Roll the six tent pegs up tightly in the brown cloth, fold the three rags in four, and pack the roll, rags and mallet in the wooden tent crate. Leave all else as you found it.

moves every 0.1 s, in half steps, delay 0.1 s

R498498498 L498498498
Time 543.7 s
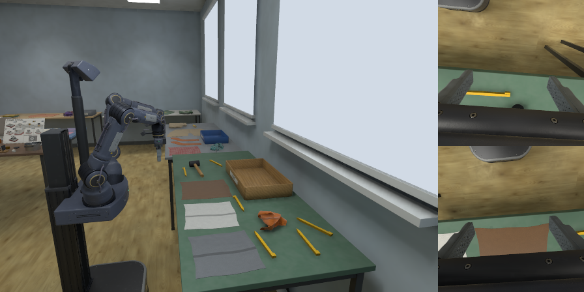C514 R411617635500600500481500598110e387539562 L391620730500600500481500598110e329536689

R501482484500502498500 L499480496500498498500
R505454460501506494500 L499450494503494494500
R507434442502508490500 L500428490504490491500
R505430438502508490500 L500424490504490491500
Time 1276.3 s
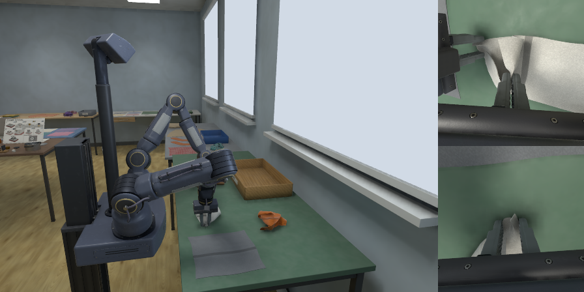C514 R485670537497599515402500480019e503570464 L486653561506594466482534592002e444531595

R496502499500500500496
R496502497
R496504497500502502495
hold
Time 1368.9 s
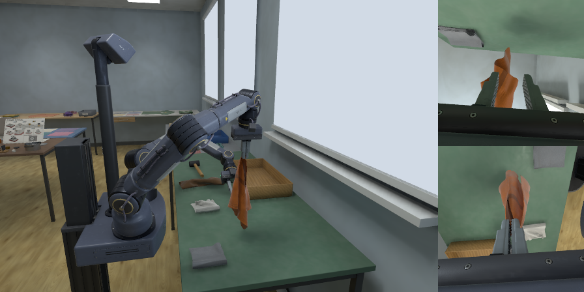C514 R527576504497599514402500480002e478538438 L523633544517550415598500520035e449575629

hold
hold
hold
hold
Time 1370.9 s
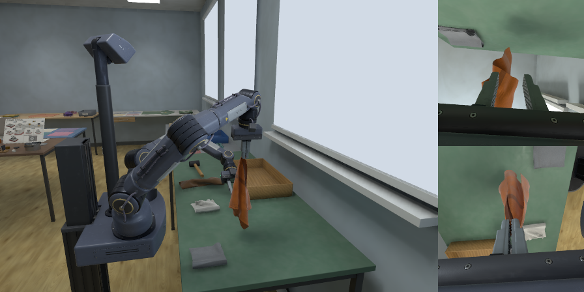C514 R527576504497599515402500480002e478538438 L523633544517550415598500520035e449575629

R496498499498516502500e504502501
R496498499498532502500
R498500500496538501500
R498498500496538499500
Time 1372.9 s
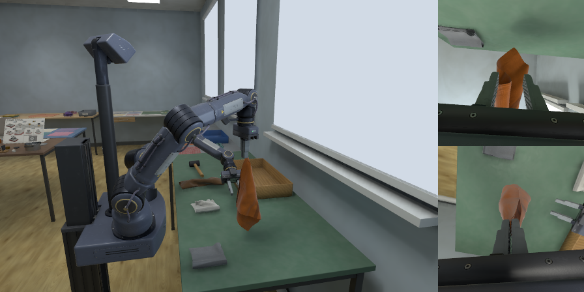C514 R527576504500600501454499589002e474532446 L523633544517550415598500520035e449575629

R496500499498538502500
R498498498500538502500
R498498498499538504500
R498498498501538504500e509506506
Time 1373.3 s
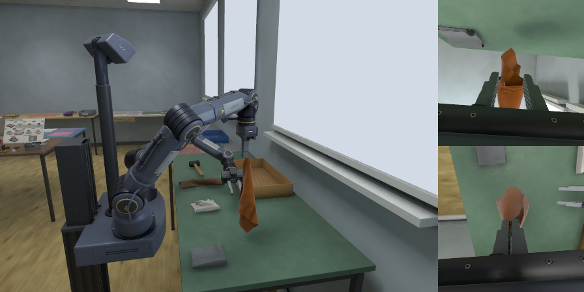C514 R527576504498600500481500598002e474531448 L523633544517550415598500520035e449575629

R498498500501538504500
R496498497501538504500
R496498499501538504500
R496498499501538504500
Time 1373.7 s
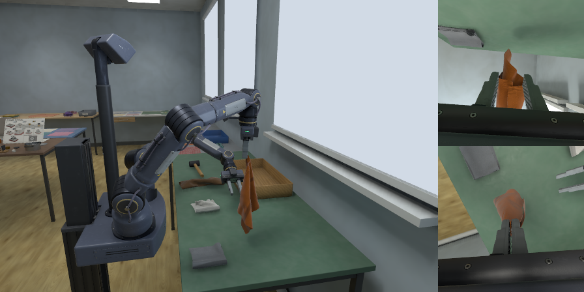C514 R527576504495600502509499600002e475532449 L523633544517550415598500520035e449575629

R498500498501538504500
R498500498501538504500
R498498498501540504500
R498498500501538504500
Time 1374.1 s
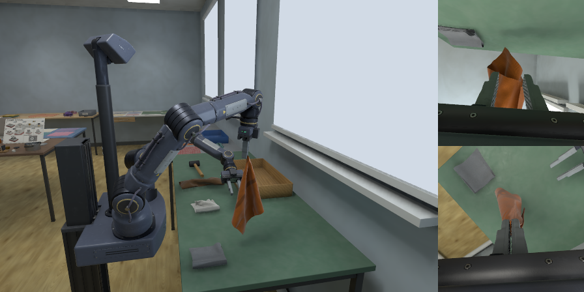C514 R527576504492600504537499593002e474531450 L523633544517550415598500520035e449575629

R498498500502538502500
R498498500502538502500
R496500499502538502500
R496500499504538503500
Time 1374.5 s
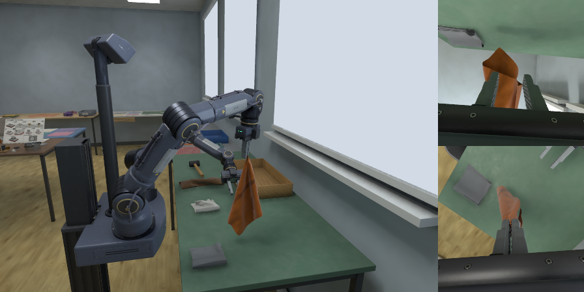C514 R527576504491599508562499579002e473530450 L523633544517550415598500520035e449575629

R498498498504538503500e496498489
R498498498504538503500
R498500498504538503500
R498500498504540501500
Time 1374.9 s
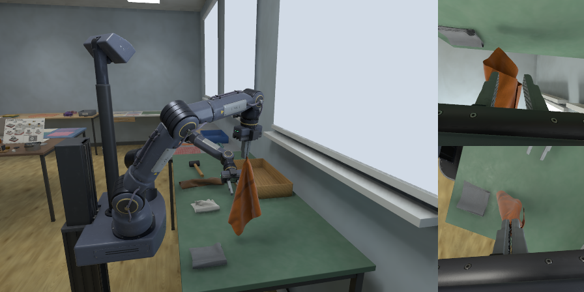C514 R527576504492599512581499558002e471529448 L523633544517550415598500520035e449575629

R496498499504538501500
R496498499504538503500
R498498498506538503500
R498498498504536503500
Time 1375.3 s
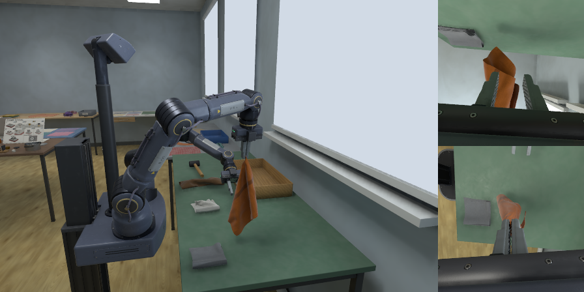C514 R527576504494598517594500533002e468527447 L523633544517550415598500520035e449575629

R498498498502522500500
hold
hold
R498500498500500500500
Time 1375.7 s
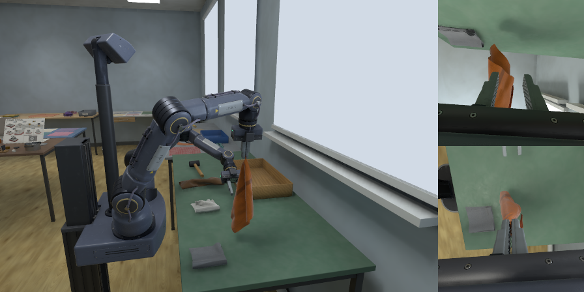C514 R527576504496598519598500520002e466526446 L523633544517550415598500520035e449575629

hold
hold
hold
R498498500
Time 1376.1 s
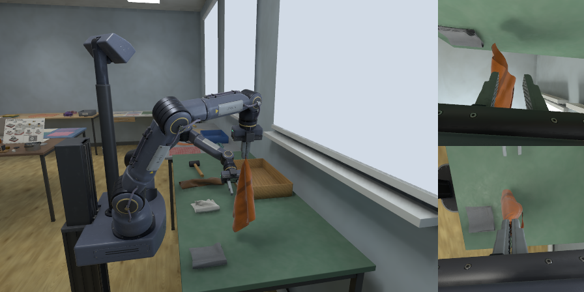C514 R527576504496598519598500520002e466526446 L523633544517550415598500520035e449575629

hold
hold
hold
hold
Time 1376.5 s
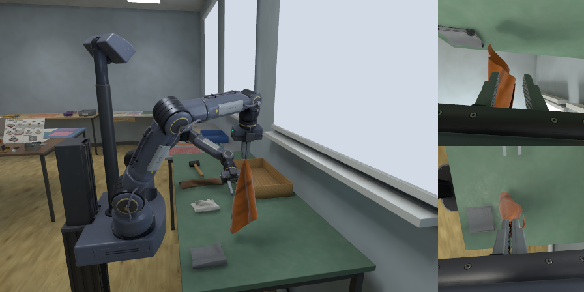C514 R527576504496598519598500520002e466526446 L523633544517550415598500520035e449575629

hold
hold
hold
hold
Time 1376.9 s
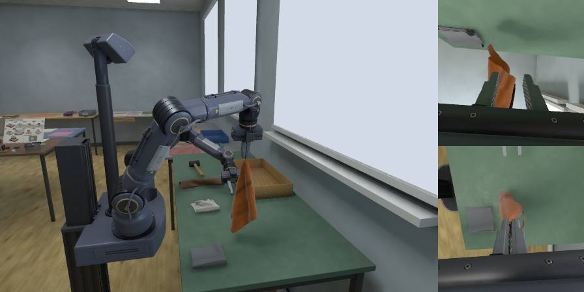C514 R527576504496598519598500520002e466526446 L523633544517550415598500520035e449575629

hold
hold
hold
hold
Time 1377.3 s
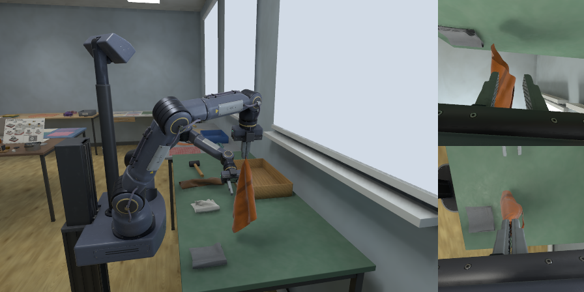C514 R527576504496598519598500520002e466526446 L523633544517550415598500520035e449575629

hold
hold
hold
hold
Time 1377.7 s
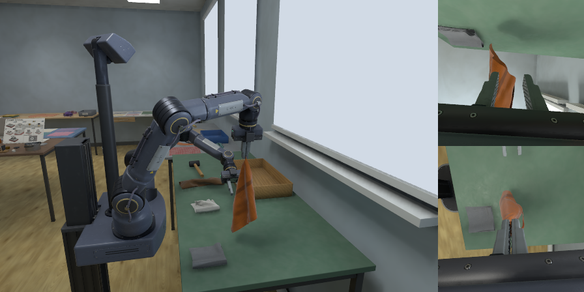C514 R527576504496598519598500520002e466526446 L523633544517550415598500520035e449575629

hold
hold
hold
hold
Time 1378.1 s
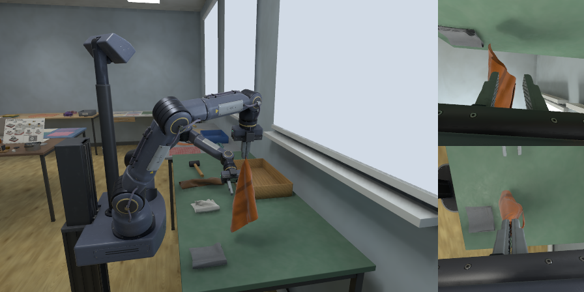C514 R527576504496598519598500520002e466526446 L523633544517550415598500520035e449575629

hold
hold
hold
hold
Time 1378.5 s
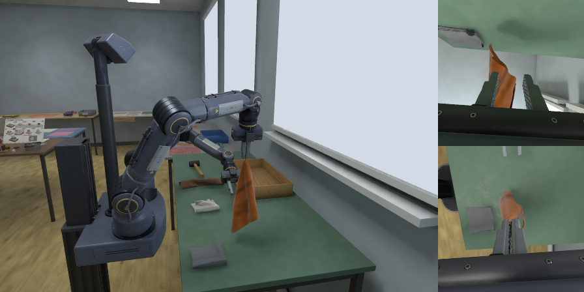C514 R527576504496598519598500520002e466526446 L523633544517550415598500520035e449575629

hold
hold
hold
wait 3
R496500499490500498500
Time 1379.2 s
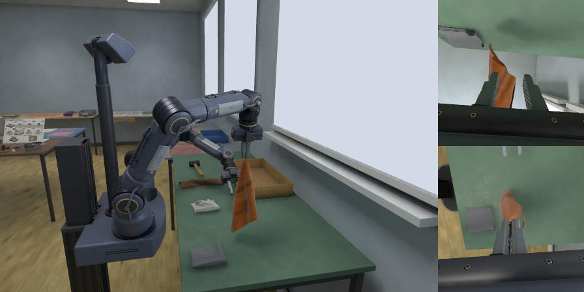C514 R527576504496598519598500520002e466526446 L523633544517550415598500520035e449575629

R496500499480500496500
R498500500474502495500
R498500500475502493500
R498500500475500493500
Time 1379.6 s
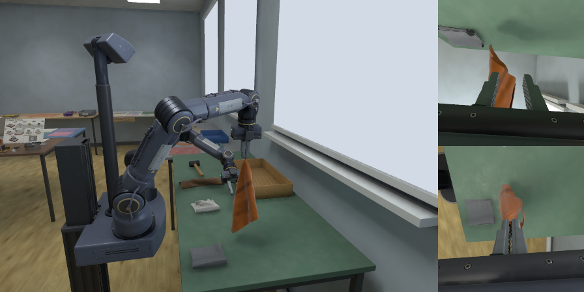C514 R527576504498600508598500520002e468526450 L523633544517550415598500520035e449575629

R496500497474500495500
R498500498474500495500
R498498498476500496500
R496498499476500496500e513508529
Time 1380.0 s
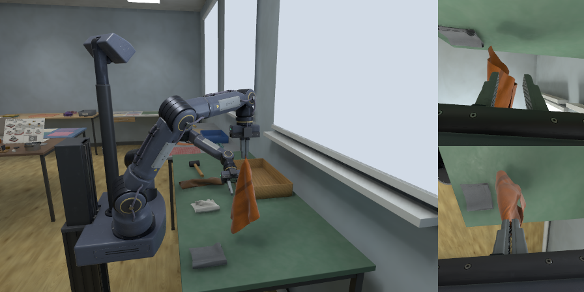C514 R527576504502599489598500520002e469526456 L523633544517550415598500520035e449575629

R496498497475500493500
R498500498475500493500
R498498500476500496500
R498498500476500496500
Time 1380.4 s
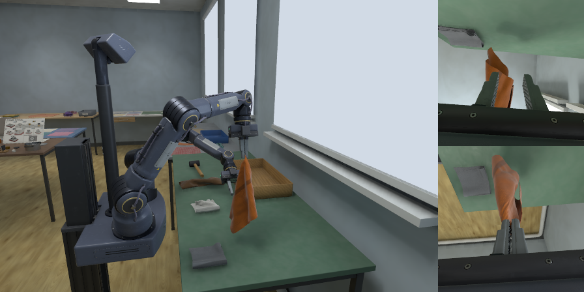C514 R527576504506596471598500520002e471527462 L523633544517550415598500520035e449575629

R498498498474500495500
R496498497474500495500
R496496499477500494500e497502540
R498496500485500495500
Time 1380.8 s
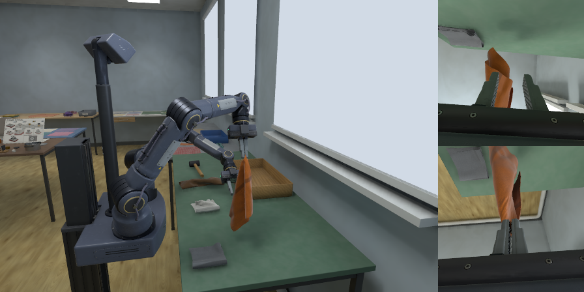C514 R527576504509589454598500520002e472528470 L523633544517550415598500520035e449575629

hold
hold
hold
hold
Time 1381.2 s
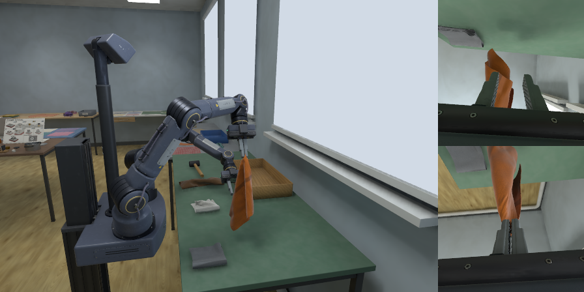C514 R527576504511585448598500520002e471528473 L523633544517550415598500520035e449575629

R496500497
hold
hold
R498498498
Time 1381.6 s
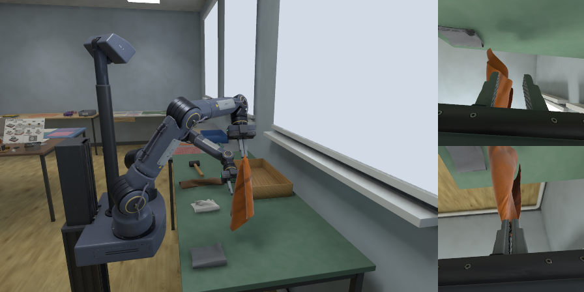C514 R527576504511585448598500520002e471528473 L523633544517550415598500520035e449575629

hold
hold
L505488483500500500497
L512478466500500500496
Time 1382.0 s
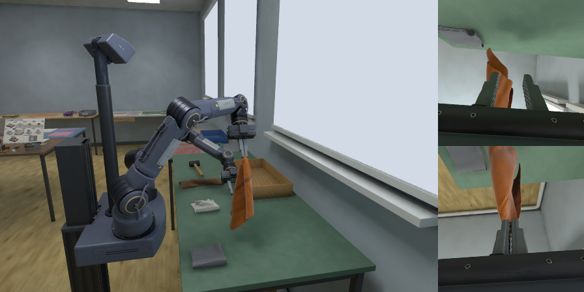C514 R527576504511585449598500520002e471528473 L523633544517550415598500520035e449575629

L516472456
L516474456
L516474458
L516472458500500500497
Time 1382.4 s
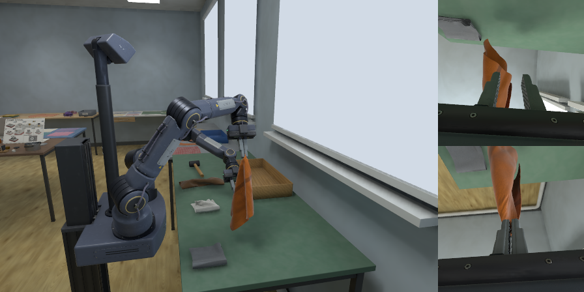C514 R527576504511585449598500520002e471528473 L526629536517550415598500520031e453572625

L516472458
L516472456
L516474458
L516474458500500500496
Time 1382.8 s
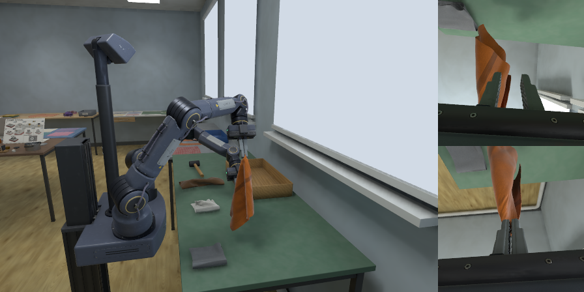C514 R527576504511585449598500520002e471528473 L530623528517550415598500520028e458569620

L514474458
L513474462
L509484475
hold
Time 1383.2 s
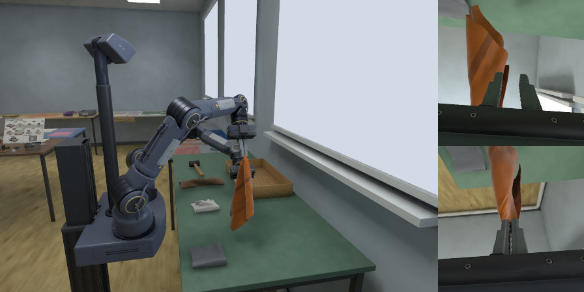C514 R527576504511585449598500520002e471528473 L533618519517550415598500520024e462567614

hold
hold
hold
L500498488
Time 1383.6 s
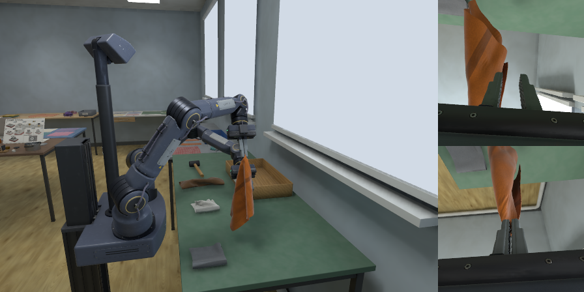C514 R527576504511585449598500520002e471528473 L534617518517550415598500520024e463566613

L502498478
L503500472
L505500472
L505498474
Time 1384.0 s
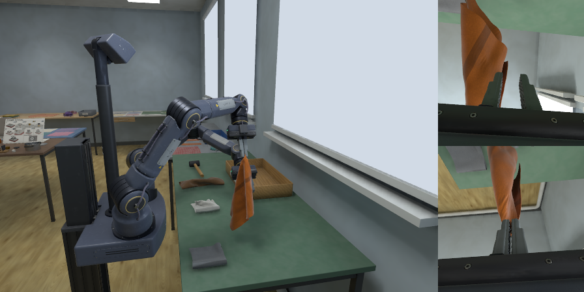C514 R527576504511585449598500520002e471528473 L534617515517550415598500520024e465566611

L503498474
L505500474
L505500474
L505498474
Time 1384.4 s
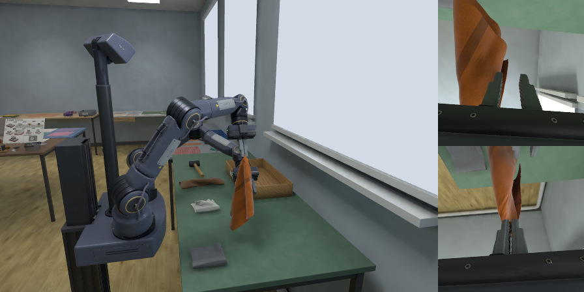C514 R527576504511585449598500520002e471528473 L536617509517550415598500520024e467567607

L503498474
L503500474
L504502476
L503504474
